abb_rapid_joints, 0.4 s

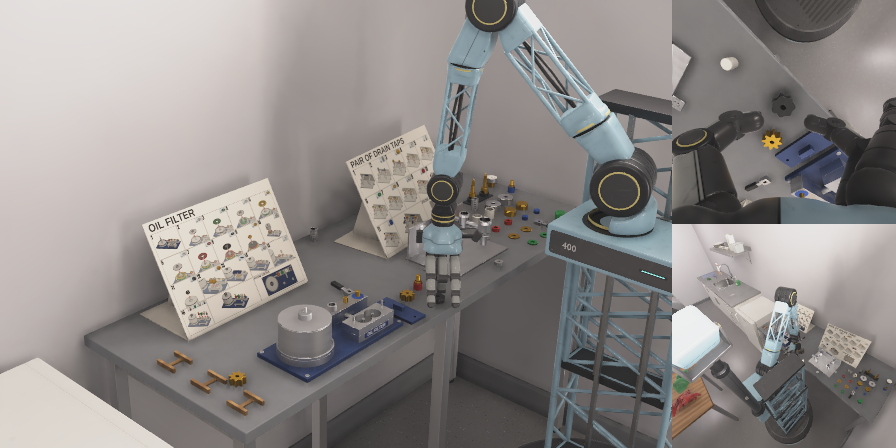R joints 72 36 2 138 -7 6 -105, 200 -397 55, 1 0 -100, 75 66 0, 50, tips 0 -37 159, 30 125 157, 0 36 162, -30 125 157. Torso joints 610. Base. Camera 2008 852 1209, -68 -61 -41, -67 74 1
MoveAbsJ [72.2,36.4,1.6,137.8,-6.9,5.7,-105.2], vmax, fine, tool0;
g_MoveTo 50.1;
Set_thumb [0.0,-37.5,159.2];
Set_index [30.3,124.5,156.8];
Set_middle [0.0,36.0,161.5];
Set_ring [-30.3,124.7,156.8];
Set_torso [609.8];
Set_base [0.0,0.0,0.0];

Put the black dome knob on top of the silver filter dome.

MoveAbsJ [71.0,42.0,0.5,136.3,-7.4,2.0,-104.4], vmax, fine, tool0;
g_MoveTo 50.4;
Set_thumb [0.0,-38.3,159.9];
Set_index [30.3,124.6,157.2];
Set_middle [0.0,35.9,161.6];
Set_ring [-30.3,124.9,156.9];
